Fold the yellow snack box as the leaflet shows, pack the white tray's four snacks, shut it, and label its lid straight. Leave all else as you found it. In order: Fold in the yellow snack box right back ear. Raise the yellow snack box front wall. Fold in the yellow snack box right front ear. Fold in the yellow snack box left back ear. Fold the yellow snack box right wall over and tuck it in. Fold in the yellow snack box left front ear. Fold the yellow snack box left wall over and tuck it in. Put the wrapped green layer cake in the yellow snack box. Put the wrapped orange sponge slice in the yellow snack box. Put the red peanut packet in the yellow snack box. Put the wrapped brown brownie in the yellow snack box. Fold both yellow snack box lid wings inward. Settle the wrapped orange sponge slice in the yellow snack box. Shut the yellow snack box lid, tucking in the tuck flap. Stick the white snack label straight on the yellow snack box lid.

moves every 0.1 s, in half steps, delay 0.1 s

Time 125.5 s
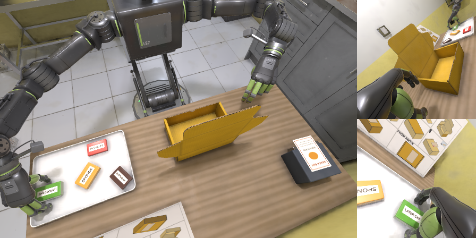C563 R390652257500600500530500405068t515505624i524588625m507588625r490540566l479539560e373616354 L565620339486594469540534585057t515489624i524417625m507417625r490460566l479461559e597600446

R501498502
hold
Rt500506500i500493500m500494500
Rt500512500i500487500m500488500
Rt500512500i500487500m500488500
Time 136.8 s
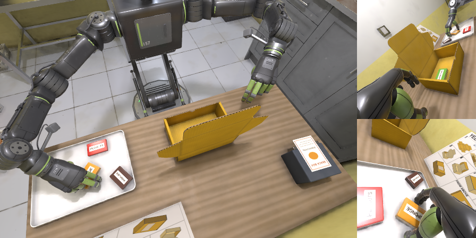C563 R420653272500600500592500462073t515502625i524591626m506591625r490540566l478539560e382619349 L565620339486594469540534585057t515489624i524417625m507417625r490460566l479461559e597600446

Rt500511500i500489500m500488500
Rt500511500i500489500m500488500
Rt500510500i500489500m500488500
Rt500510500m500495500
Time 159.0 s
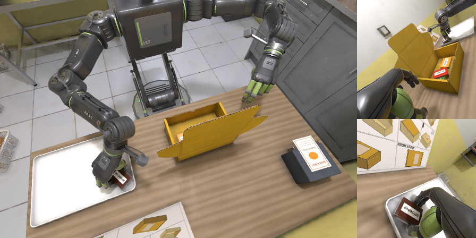C563 R446646274500600499436499423045t515516624i524576625m507576625r490542557l479541551e403611342 L565620339485594469540534585057t515489624i524417625m507417625r490460566l479461559e597600446

R529422552500474500500
R558442560502462501500
R578460562502454501500
R586472562500450500500
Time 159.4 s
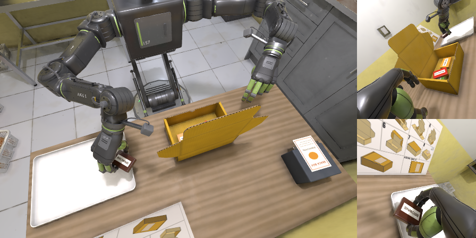C563 R455634284500600500454499411045t515516624i524576625m507576625r490542556l478541551e401606342 L565620340485594469540534585057t515489624i524417625m507417625r490460566l479461559e597600446

R588472562500450500500e521484498
R586472562502450501500
R589474560502450499500
R593478553501454498500
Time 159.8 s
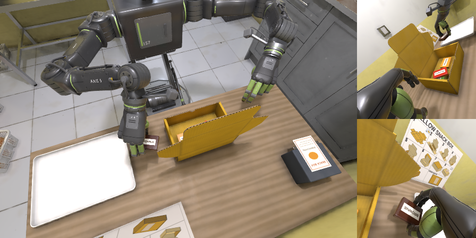C563 R475628297499600500491500400045t515516624i524576625m507576625r490542556l478541551e405603341 L565620340485594469540534585057t515489624i524417625m507417625r490460566l479461559e597600446

R595486546501462498500
R599492540501466498500
R601496539500468500500e570490503
R587516529500472500500
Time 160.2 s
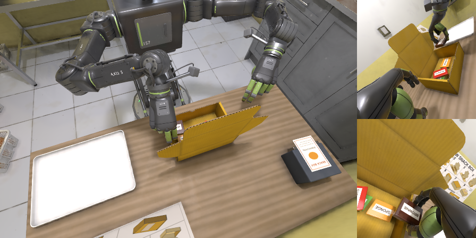C563 R497626307500600500520500402045t515516624i524576625m507576625r490542556l478541551e417602341 L565620339485594469540534585057t515489624i524417625m507417625r490460566l479461559e597600446

R566550510501480498500
R538578496501490498500
R513588491499496498500
R500576494
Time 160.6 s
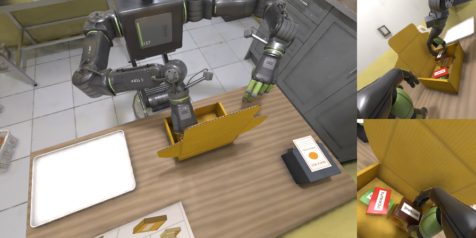C563 R510638308499600500532501405045t515516624i524576625m507576625r490542556l478541551e427606341 L565620339485594469540534585057t515489624i524417625m507417625r490460566l479461559e597600446

R496550499
R498526501
hold
hold
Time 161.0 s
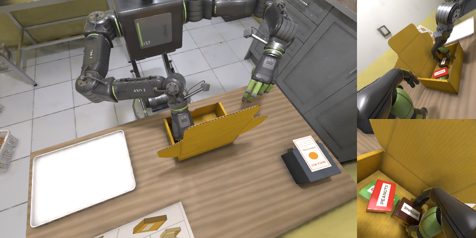C563 R510648308500600500533500406045t515516624i524576625m507576625r490542556l478541551e426613341 L565620340485594469540534585057t515489624i524417625m507417625r490460566l479461559e597600446

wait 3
R496498499
hold
R496498501
hold
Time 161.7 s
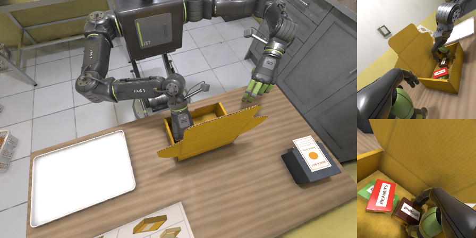C563 R510649308500600500533500405045t515516624i524576625m507576625r490542556l478541551e426614341 L565620339485594469540534585057t515489624i524417625m507417625r490460566l479461559e597600446

Rm499492498r500501500
Rt501512498i500494499m499494498 L492500498500502500500
Rt500504500i500498500m500498500r500501500 L471512486498514501500
Rt500499500i500501500m501501500r500499500 L447528473495526503500
Rt500497500i500503500m501504500r500499500 L437536466493530504500
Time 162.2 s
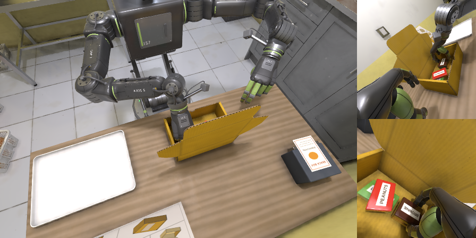C563 R510648308500600500533500405046t515515624i524576625m506576625r490543556l478541551e426614341 L562622338484594469543535583057t515489624i524417625m507417625r490460566l479461559e597601444

R498492499t500496500i500505500m500505500e498486499 L436534463492532506500
R497456503t500495500i500507500m500507500r500499502l500499503e504470499 L435534465492532506500
R496416505t500497500i500505500m499504500r500498506 L440530469493530504500
R496398513498500499500t500499500r500500505l501498506 L463516483495518503500
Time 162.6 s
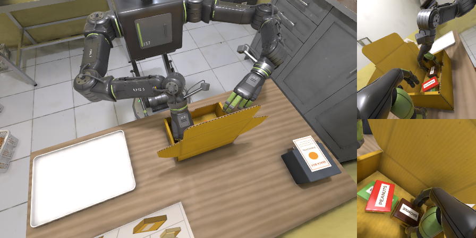C563 R510645308500600500533500405055t515511625i524581625m507582625r490542557l478541551e426611341 L548630330473591470560541569057t515489624i524417625m507417625r490460566l479461559e595607432

R496402522494498498500r500499503l500500504 L487506496
R507406535483494493500r500500502l500500503
R516414546472490488500r500500502l500500502e495460505
R521416552465488484500r500500502
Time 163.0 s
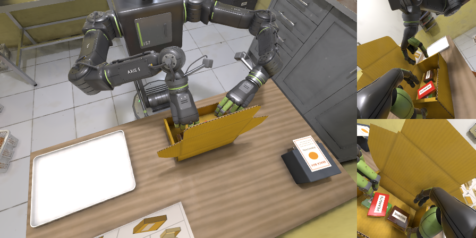C563 R511624312503600493534493406059t515510624i524583625m506584625r490540562l478540557e427601341 L544632328469590470565543563057t515489624i524417625m507417625r490460566l479461559e593609428

R523416550463488483500r500500502
R527416545465488484500r500500502l501500501
R529416535470490487500r500500502
R535416514483494493500
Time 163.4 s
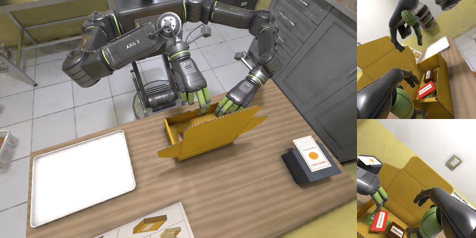C563 R517605321516593468540464416059t515510624i524583625m506584625r490540564l478540558e427593343 L544632328469590470565543563057t515489624i524417625m507417625r490460566l479461559e593610428

R538420492493498496500l500499501
R524452490e523468515
R505484497e507486506
hold
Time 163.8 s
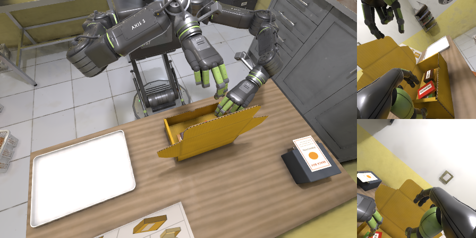C563 R525590321519590461541456420059t515510624i524583625m506584625r490540566l479539560e433585346 L544632328469590470565543563057t515489624i524417625m507417625r490460566l479461559e593610428

R496498501
hold
hold
R499498502
